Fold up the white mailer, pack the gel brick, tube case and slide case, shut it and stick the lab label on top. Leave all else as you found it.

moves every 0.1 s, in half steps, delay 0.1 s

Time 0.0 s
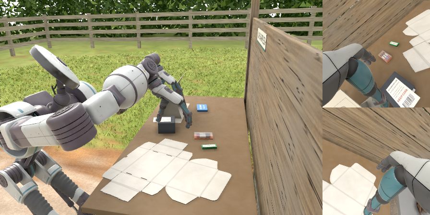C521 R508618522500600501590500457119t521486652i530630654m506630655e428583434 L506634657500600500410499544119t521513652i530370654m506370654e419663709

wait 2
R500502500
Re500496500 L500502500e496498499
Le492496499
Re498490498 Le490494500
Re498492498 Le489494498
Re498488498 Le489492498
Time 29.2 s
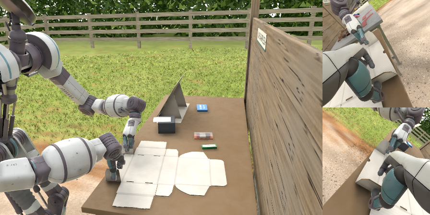C521 R442681518501600507514493599028t524524633i525592635m509554593e359613413 L449680575499600493513507599029t525476633i524408635m509445593e374650675

hold
Lt499500500
R500502500500500500500
hold
R498500500
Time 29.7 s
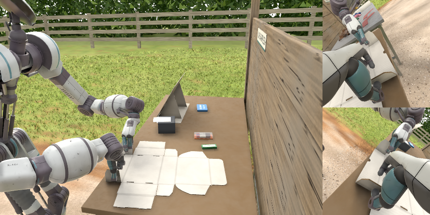C521 R442681517500600507512493599028t524525633i524592635m509554593e360613413 L448680574499600493511507599029t524476633i524408635m509445593e373651675

hold
R502492512504506499500 L494492489496506501500
R506482525510516498500 L486482476490516502500
R511478539514520498500t500499500 L478478463486520502500
R512484545516520497500 L474486456484518503500
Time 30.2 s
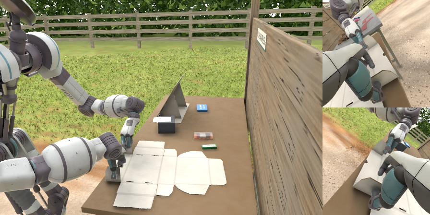C521 R443679520502599511519489598028t524524633i524592635m509554593e359613413 L447678571498599489518511598029t524476633i524408635m509445593e374651674

R514500548515518495500 L470502454485518505500
R512518545515518495500e492526514 L470518456485518505500
R511532539513516496500t501501500e490526514 L475530462487516504500t501500500
R509534531511514496500 L480536469490514504500
R506536521508508497500t500501500 L486536478494508501500
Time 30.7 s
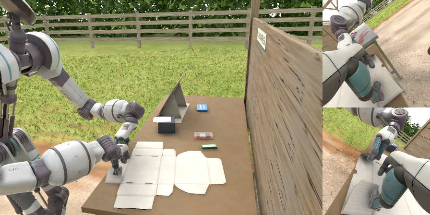C521 R446681531507597522532477592029t525524633i524592635m509554593e358618416 L440681560492597477532524592029t524476633i524408635m509445593e374654668

R502532514 L494534487
R501522508 L499522492498500500500
hold
R499486494498498500500 L503486506502498500500
R495462483496496501500 L507462517504496499500
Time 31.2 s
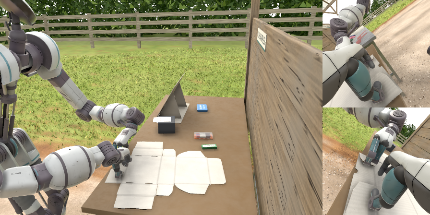C521 R447687534508597524534475590028t524525633i524592635m509554593e357623419 L438686557491596475534526590029t525476633i524408635m509445593e373656665

R492444467492490501500 L518444533508490497500
R488442453489486504500 L526442546511486496500t499500500
R491450437483480505500 L534450557515480495500
R499460423481476505500 L541462562518478497500e512476534
R539478420483478505500 L566478556516482497500e527480516
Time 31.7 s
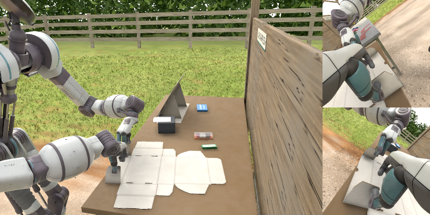C521 R444674523505599515524484596028t524525633i524592635m509554593e357614413 L444674568496599484523517596029t524476633i524408635m509445593e375651672

R589494426487484504500 L595490543512486498500
R624510432490490504500 L621500530508490499500
R635522436494494503500e578506543 L630510525506494501500
R631532435e575508548 L628520525504496499500
R627538434e574510552 L622526528
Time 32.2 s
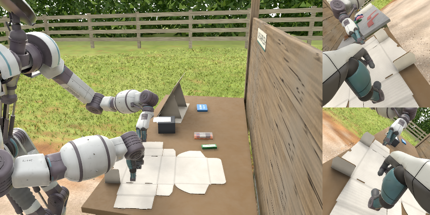C521 R468675505500600508514492599028t524525633i524592635m509554593e370611417 L471673578498600492514508599029t524476633i524408635m509445593e388646670

R614542440e568512555 L618534529502498498500
R599544451498500498500 L616538529
R573546465 L606540525502500498500
R546546482 L587542520
R517536493 L557544511
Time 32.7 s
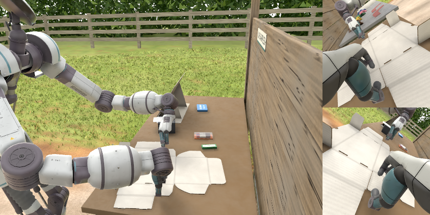C521 R491684492500600508514492599028t524525633i524592635m509554593e386614430 L497680584498600492513508599029t524476633i524408635m509445593e405639659

R504516499 L531540503
L512528500
hold
hold
hold
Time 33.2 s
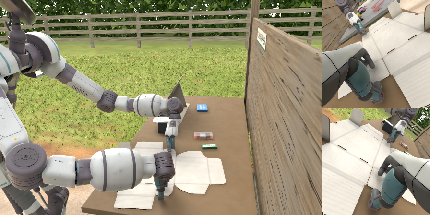C521 R493689491501600507514493599028t524525633i524592635m509554593e388615433 L506688585499600492513508599029t524476633i524408635m509445593e410637653

R500504500 L496504501
R498510502500496500500 L486510502500496500500
R499516504500494500500 L480516503500494500500
R499516504 L484518503
R501512504 L495512497
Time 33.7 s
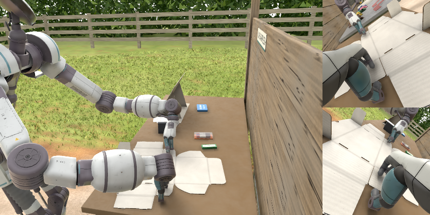C521 R493691492500600507511493599028t524525633i524592635m509554593e389616434 L503690586499600493510507599029t524476633i524408635m509445593e408639655

R502510510 L498510488
R503512518 L497510480
R502512522 L498510478t501500501i500499501
R503510520 L499508480
R503510518 L499510482
